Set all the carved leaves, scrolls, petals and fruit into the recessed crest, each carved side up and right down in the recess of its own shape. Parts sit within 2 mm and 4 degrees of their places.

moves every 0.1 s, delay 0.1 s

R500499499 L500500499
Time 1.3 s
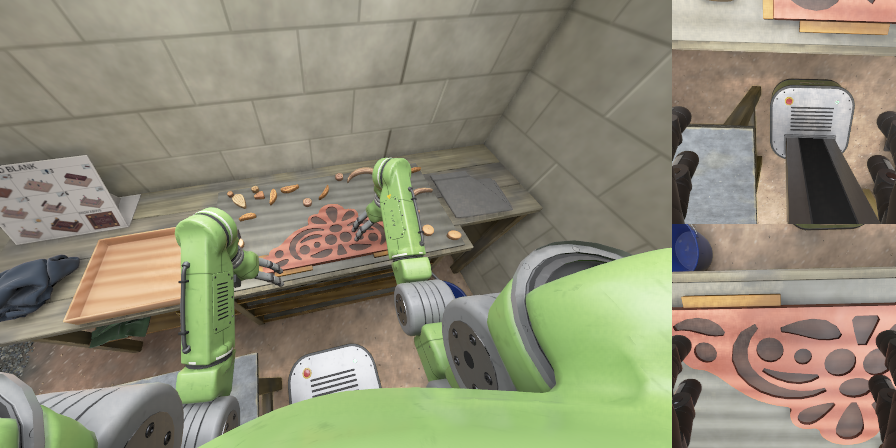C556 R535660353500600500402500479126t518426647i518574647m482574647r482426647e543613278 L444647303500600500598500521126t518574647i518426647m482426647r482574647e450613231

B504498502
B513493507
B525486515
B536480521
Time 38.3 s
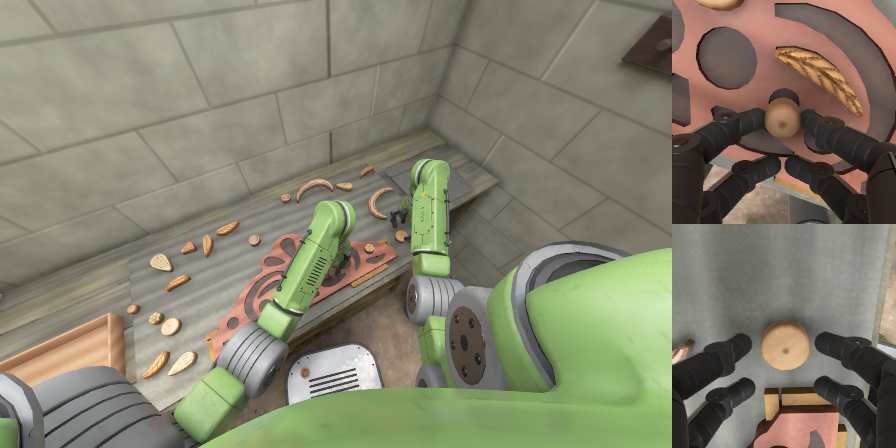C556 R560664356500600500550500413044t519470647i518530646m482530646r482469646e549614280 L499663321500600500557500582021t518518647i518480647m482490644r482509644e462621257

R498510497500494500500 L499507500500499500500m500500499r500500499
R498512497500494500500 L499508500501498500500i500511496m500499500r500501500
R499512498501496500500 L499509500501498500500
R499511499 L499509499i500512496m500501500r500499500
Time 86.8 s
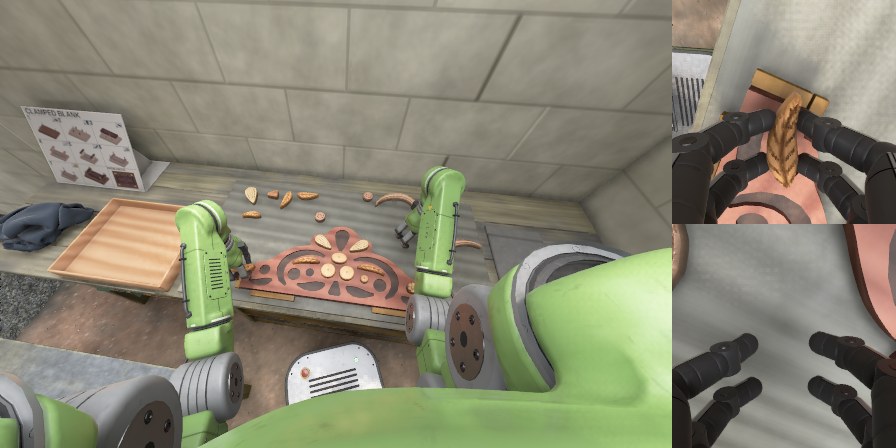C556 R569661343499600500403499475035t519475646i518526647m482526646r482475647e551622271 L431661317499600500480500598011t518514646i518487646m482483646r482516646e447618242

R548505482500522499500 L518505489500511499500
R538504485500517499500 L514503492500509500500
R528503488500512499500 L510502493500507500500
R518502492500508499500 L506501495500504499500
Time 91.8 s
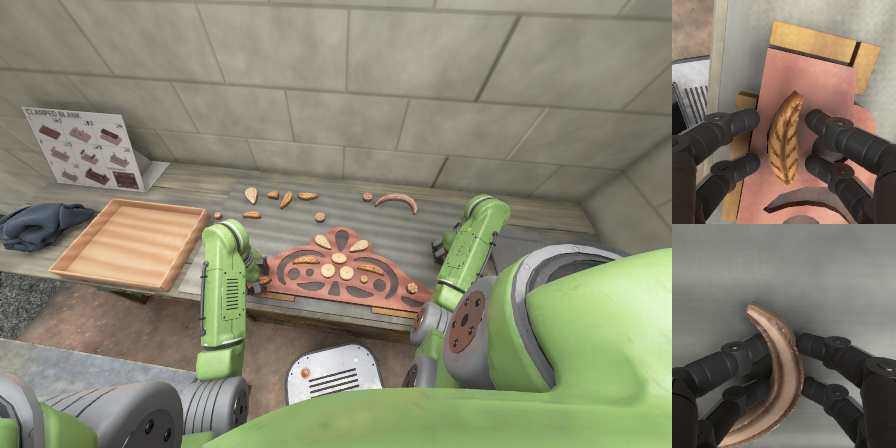C556 R592672333500600500401500512017t519483645i518516645m482519646r482482646e554628269 L440669312500600500494500600032t519522646i518474647m482473647r482525646e449621237

R499475499 L500483499t500494499i500509498m500509498r500491498
R500472499 L499481499t500490497i500515496m500515496r500485496
R500475499 L499484499t500502500i500500501m500500501r500500501
R500482499 L500488499m500496502r500505502
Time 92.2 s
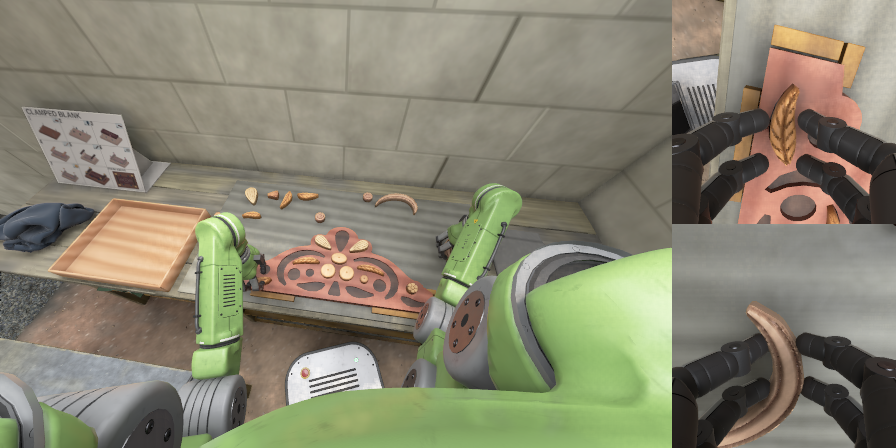C556 R592661333500600500401500512017t518483645i518516645m482519646r482482646e555622270 L440662312500600500494500600015t519516645i518484644m482484644r482515644e449618238

R500488499 L500492499t500507502i500493502
R500493499 L500495499e500502502
hold
R499499499
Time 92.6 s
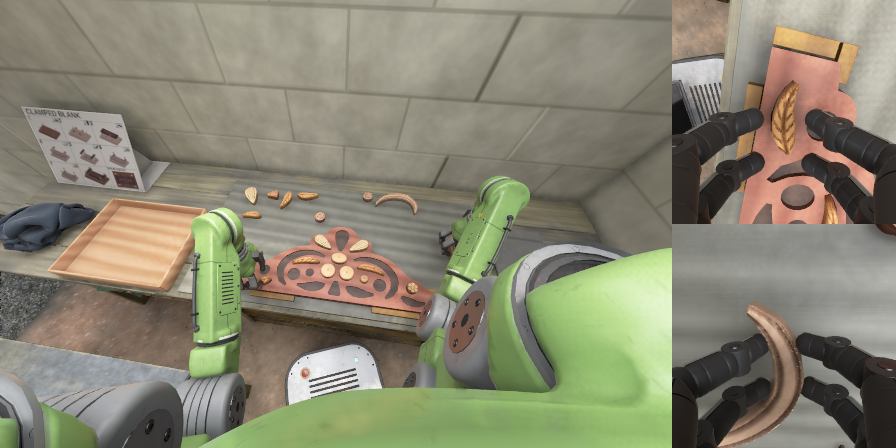C556 R592657333500600500401500512017t518483645i518516645m482519646r482482646e555619271 L440659312500600500494500600029t519522646i518477646m482478647r482522647e449617238

hold
hold
B500501499
B504509491
B510522477
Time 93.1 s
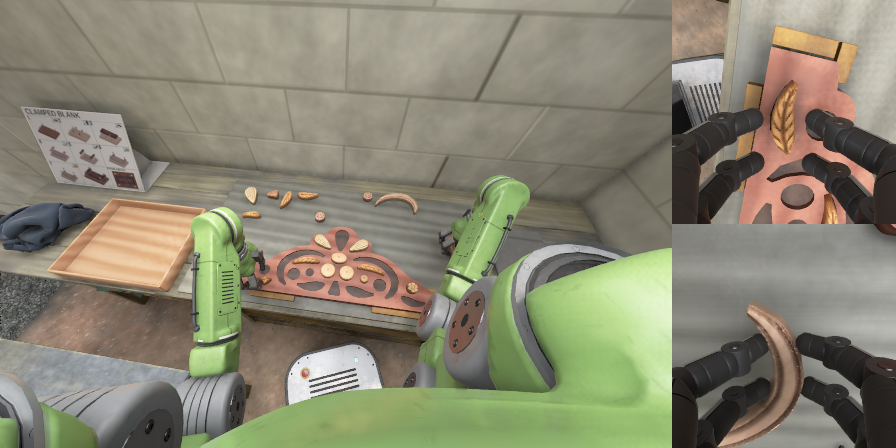C555 R592658334499600500401499512017t518483645i518516645m482519646r482482646e554620271 L439659312500600500494500600029t519522646i518477646m482477647r482522647e447617239

L496500500500500500500 B516536463
L493502500 B519542457
R494497500 B519542458
B515533467
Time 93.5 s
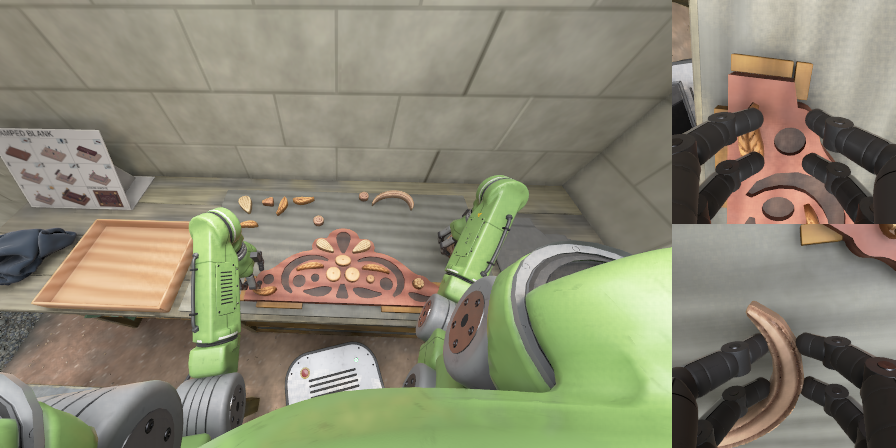C555 R592657333500600500401500512017t518483645i518516645m482519646r482482646e556619271 L440659312500600500494500600029t519522646i518477646m482477647r482522647e450617238

B508519481
hold
hold
hold
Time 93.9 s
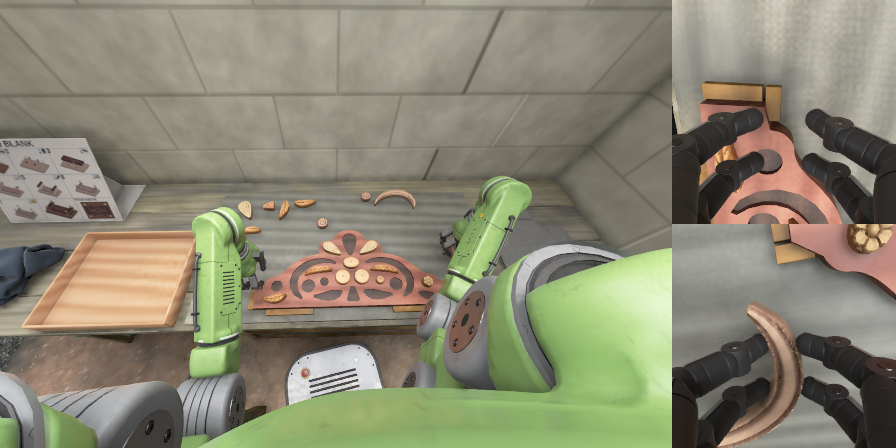C556 R593657333500600500401500512017t518483645i518516645m482519646r482482646e556619270 L441659312500600500494500600029t519522646i518477646m482477647r482522647e449617238

hold
hold
hold
L498500500
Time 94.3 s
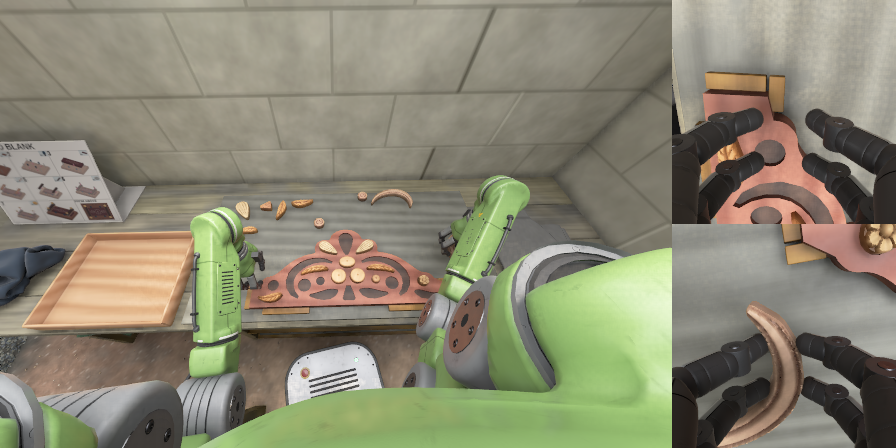C556 R592657333500600500401500512017t518483645i518516645m482519646r482482646e555619271 L440659312500600500494500600029t519522646i518477646m482477647r482522647e449617238

hold
hold
hold
R491499503 L496500503500498500500t500503500i500498500m500498500r500503500
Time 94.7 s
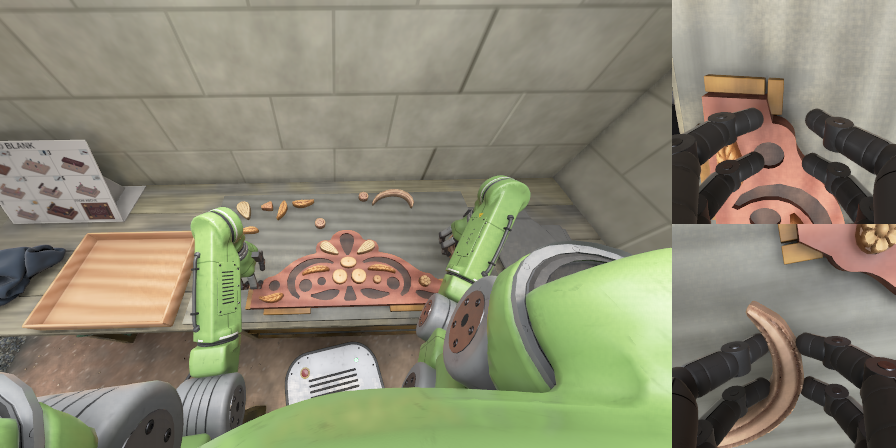C556 R592657333500600500401500512017t518483645i518516645m482519646r482482646e555619271 L440659312500600500494500600029t519522646i518477646m482477647r482522647e448617238

R479499509500499500500e495497501 L490500507500495500500
R467499514500498500500 L486500511500492500500i500498500m500498500
R458499518500498500500 L482501515500489500500
R448500520500498500500 L479501519500486500500
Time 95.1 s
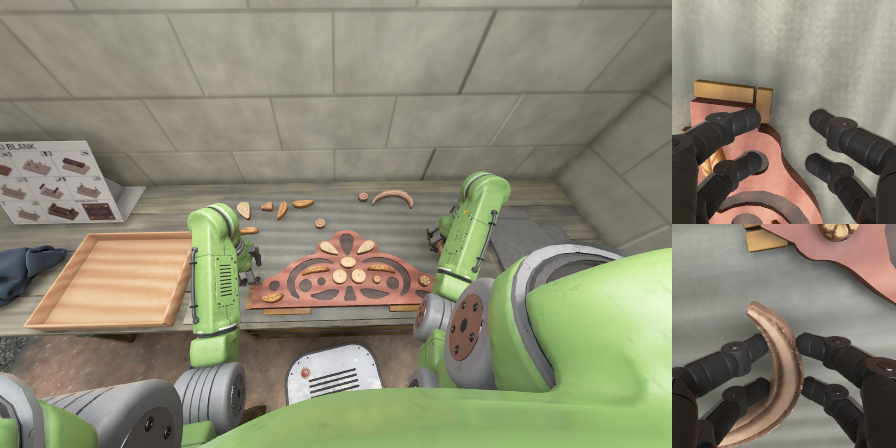C556 R579658339500600500400500509017t518483645i518516645m482519646r482482646e552620272 L435660317500600500482500598034t519525646i518475647m482475647r482525647e447618244

R440500519501497500500 L477500521501485500500
R436501513501497500500t500507498r500516494 L476500522501484500500
R435500507500497501500 L475501521501484500500
R435500501500497501500 L475501521501484501500
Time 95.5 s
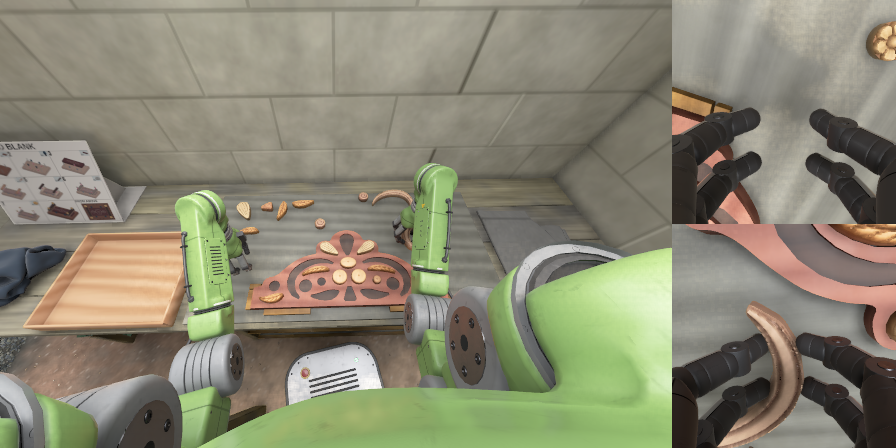C556 R552659346501600500400501505017t518483646i518516645m482519646r482482646e547622273 L424660327500600500459500591034t519525646i518475647m482475647r482525647e443618255

R435501495501497501500 L476501521500485501500
R436501487501498501500 L476501521500485500500
R438501480500497501500 L476501522501484500500
R440501474500497501500 L476501522501484501500
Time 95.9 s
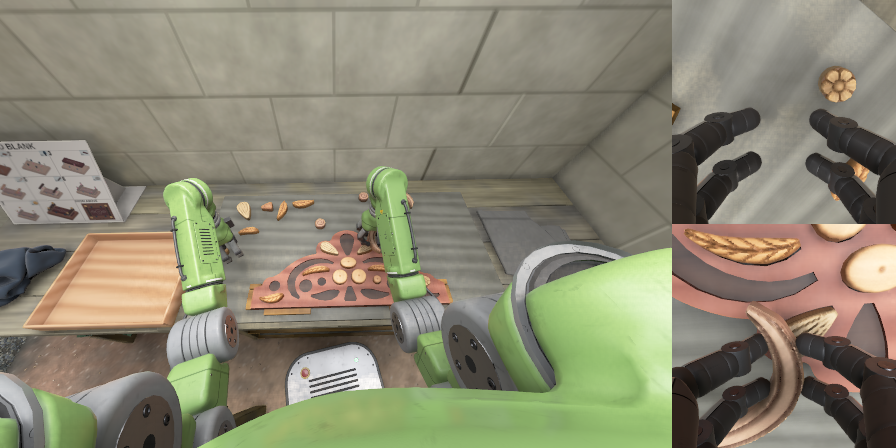C556 R524659341501600500400501501017t518483646i518516645m482519646r482482646e542624271 L413661337501600499439501579034t519525646i518475647m482475647r482525647e438618267

R442502470500497501500 L476501521501485501500
R442502468500497501500 L477501522501485500500
R442502467499497501500 L477501522501484500500
R443501467499497501500 L476501522501484501500
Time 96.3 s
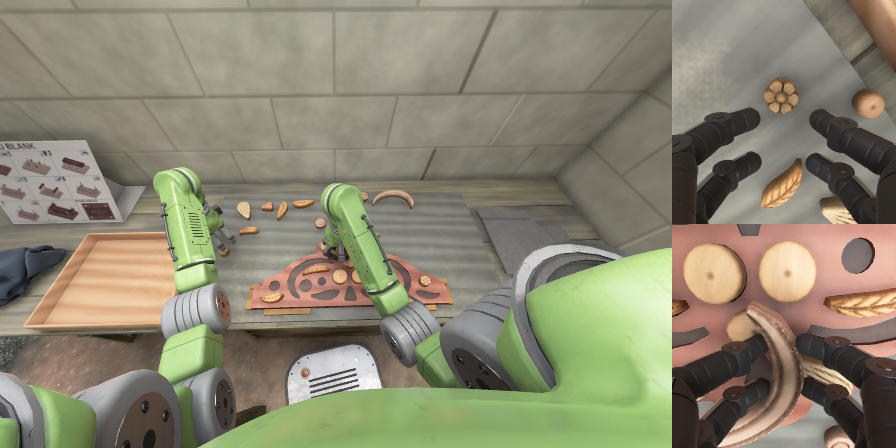C556 R498660328501600501400501496017t518483646i518516645m482519646r482482646e537626268 L403662347501600499421501562034t519525646i518475647m482475647r482525647e431615278

R444501468 L476502521501485501500
R449502470500498501500 L479502519501486501500
R456501474500497501500 L483501517501488501500
R466501479 L487501513501490501500
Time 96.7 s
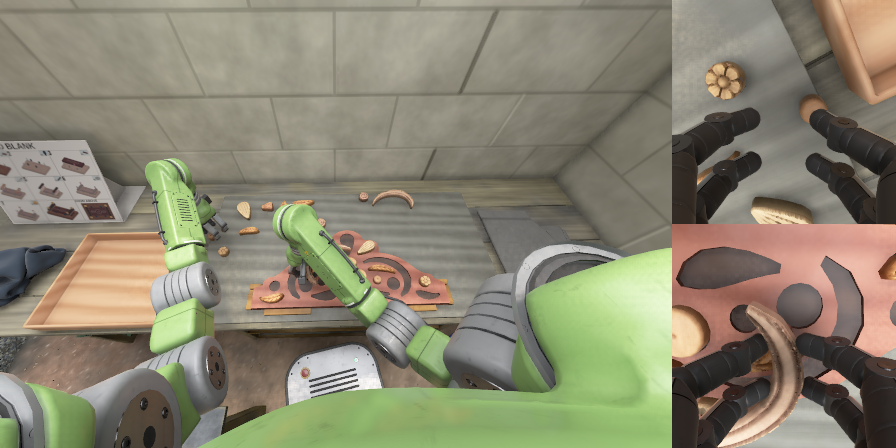C556 R475661315501600501400501493017t518483646i518516645m482519646r482482646e530626268 L393663356500600499410500544034t519525646i518475647m482475647r482525647e425611287

R475500484499499502500 L490500510501493500500
R485500489 L494499506501496500500
R492499493500499501500 L498499503501497501500
R497499497 L500499501
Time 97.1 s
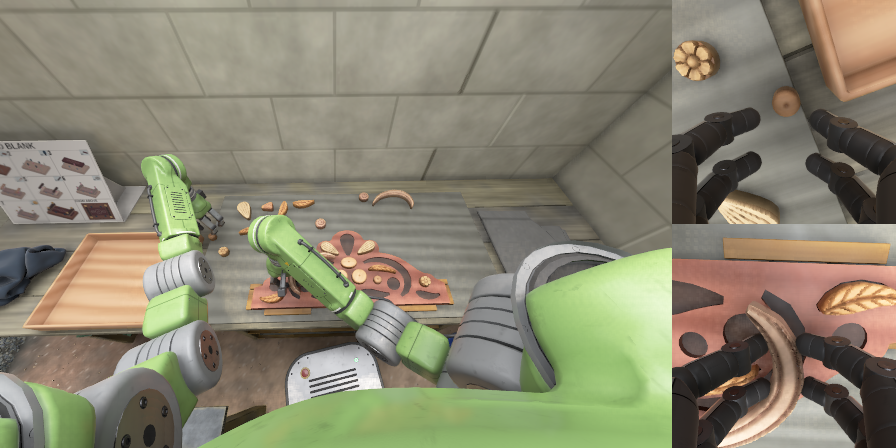C556 R467662310500600500400500491017t518483646i518516645m482519646r482482646e526627269 L390664359500600500407500536034t519525646i518475647m482475647r482525647e423609290

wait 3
Re504480498
Re504480498
L502499499
R502500500
Re504481498 L502498499
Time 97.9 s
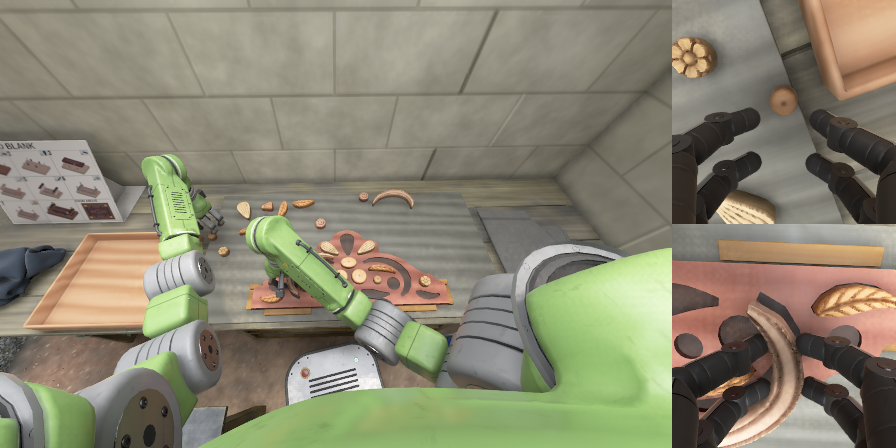C556 R467662310500600500400500491017t518483646i518516645m482519646r482482646e526627269 L390664360500600500407500536034t519525646i518475647m482475647r482525647e423610290

Re504480498
R501499499
R501500499 L501500499
R501504498500501499500 L501505499500498500500
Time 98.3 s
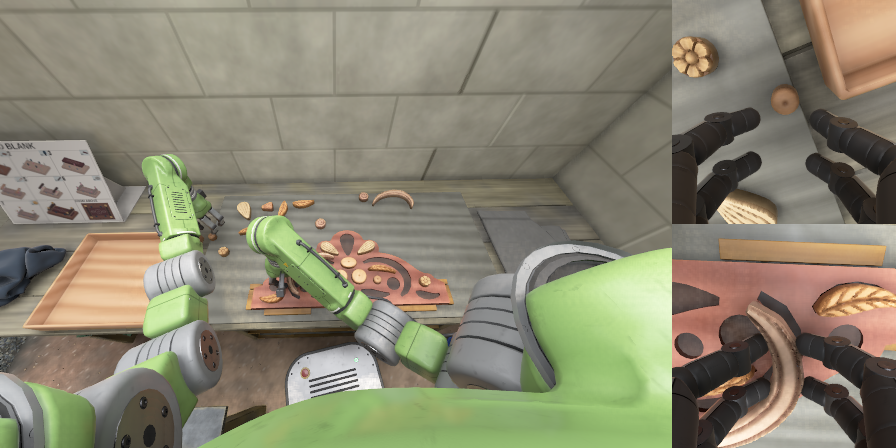C556 R467662310500600500400500491017t518483646i518516645m482519646r482482646e526627269 L390664360500600500407500536034t519525646i518475647m482475647r482525647e423610290

R500508498499501499500 L501510499500496500500
R500510499e499502501 L500513499500496500500
R500510499500500499500e501500500 L500513499500497500500
R501510499 L501511499
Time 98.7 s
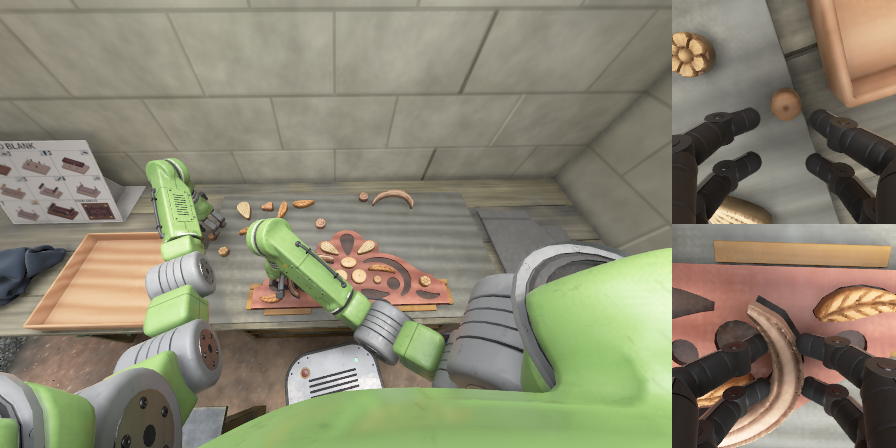C556 R467666310501600499400501492017t518483646i518516645m482519646r482482646e526628269 L390669360500600500405500531034t519525646i518475647m482475647r482525647e423611290

R501508499 L501509499
R501505499 L501506499
R501503499 L501504499
Re500499500
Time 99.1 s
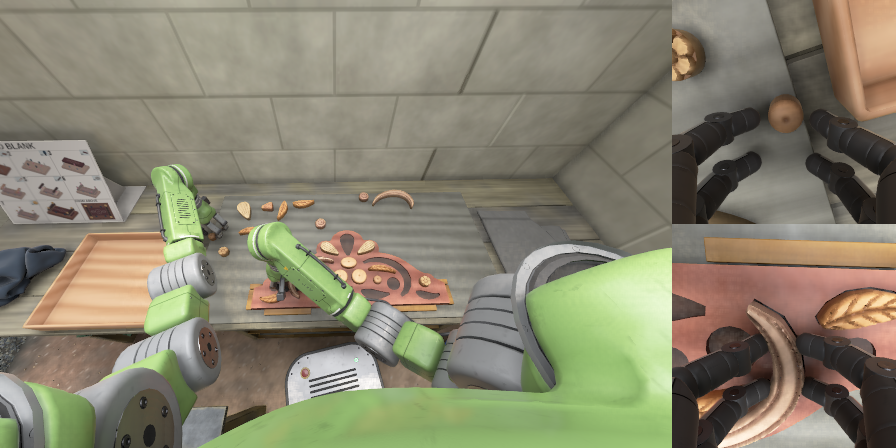C556 R466669310502600499400502492017t518483646i518516645m482519646r482482646e526630268 L389673360500600500405500531034t519525646i518475647m482475647r482525647e423613290

hold
hold
R501500499
hold
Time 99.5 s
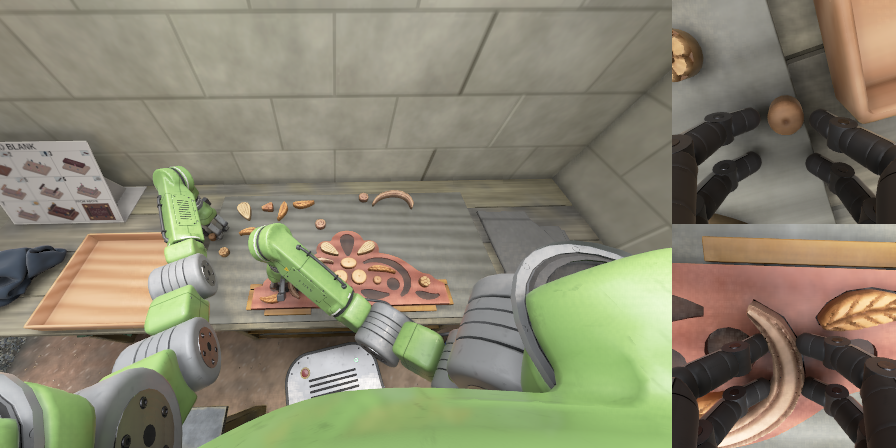C556 R466670310502600499400502492017t518483646i518516645m482519646r482482646e526630268 L390674360500600500405500531034t519525646i518475647m482475647r482525647e423613290

hold
hold
R501500499e501497500 Le500500501
R501501499e501496500 Le500501501
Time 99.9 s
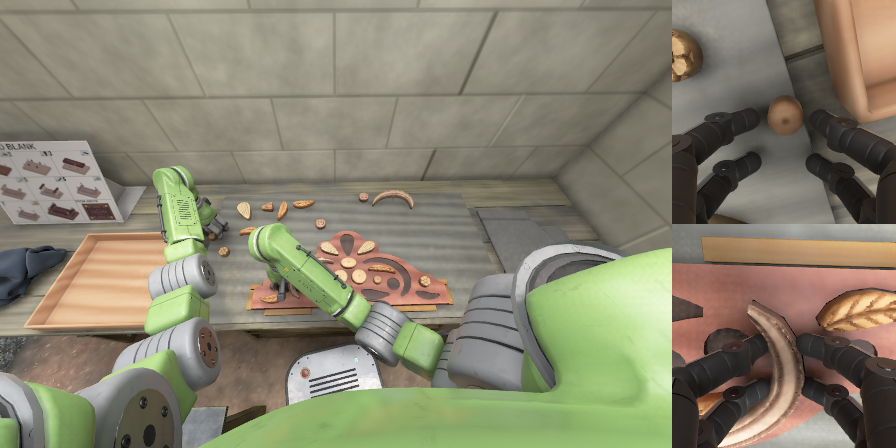C556 R466670310502600499400502492017t518483646i518516645m482519646r482482646e526630268 L389674360500600500405500531034t519525646i518475647m482475647r482525647e423613290

Re501497500 Le500501501
hold
hold
hold
Rt500504498i500495498m500493498r500508497 L502501499t500495500i500505500m500505500r500495500
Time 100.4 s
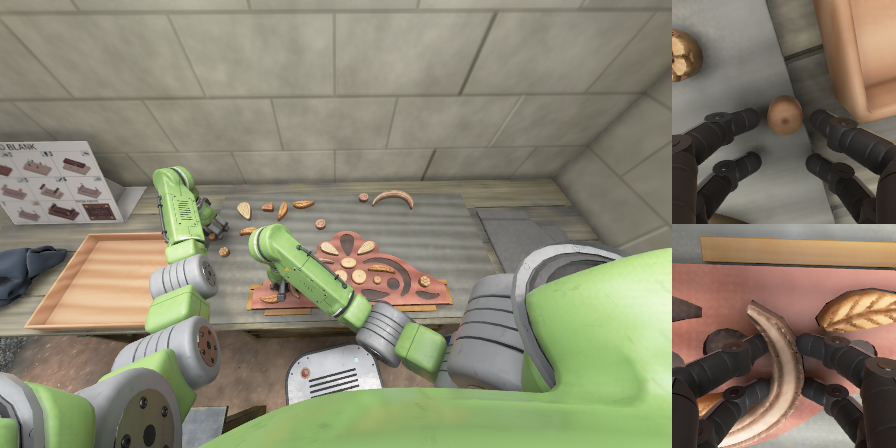C556 R466671310502600500400502492017t518483646i518516645m482519645r482482646e526629268 L389674360500600500405500531034t519525646i518475647m482475647r482525647e423614290

R502501499t500501500i500499500m500500501r500501500 Lt500490500i500510500
Rt500499500i500501500m500501500r500499500 L501501499t500495500i500505500m500505500r500495500
Rt500498500i500502500m500502500r500499500 Lt500495500i500505500m500506500r500495500
Rt500498500i500502500m500502500r500498500 Lt500501500i500500499m500505500r500495500
